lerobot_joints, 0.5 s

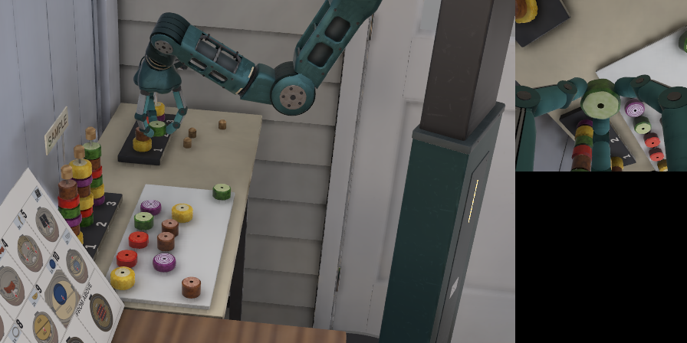R joints -31 20 101 -36 -98 -128, 475 165 143, 0 0 -100, -84 54 0, 33, tips 0 -24 152, 21 12 152, -22 13 152. Torso joints 727. Base. Camera -451 1400 894, 42 -77 -48, -86 -51 6
{"j1.pos": -31.2, "j2.pos": 19.7, "j3.pos": 100.7, "j4.pos": -35.7, "j5.pos": -98.1, "j6.pos": -128.3, "grip.pos": 22, "thumb_x.pos": 0.0, "thumb_y.pos": -24.4, "thumb_z.pos": 152.0, "index_x.pos": 21.1, "index_y.pos": 12.2, "index_z.pos": 152.3, "middle_x.pos": -22.1, "middle_y.pos": 12.8, "middle_z.pos": 152.2, "t1.pos": 727.0, "forward.pos": 0.0, "left.pos": 0.0, "turn_left.pos": 0.0}

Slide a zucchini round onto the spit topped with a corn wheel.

{"j1.pos": -16.5, "j2.pos": 27.7, "j3.pos": 100.3, "j4.pos": -29.6, "j5.pos": -98.1, "j6.pos": -142.9, "grip.pos": 12, "thumb_x.pos": 0.0, "thumb_y.pos": -20.2, "thumb_z.pos": 150.4, "index_x.pos": 14.7, "index_y.pos": 8.5, "index_z.pos": 149.7, "middle_x.pos": -14.1, "middle_y.pos": 8.8, "middle_z.pos": 148.8, "t1.pos": 727.0, "forward.pos": 0.1, "left.pos": 0.0, "turn_left.pos": 0.0}
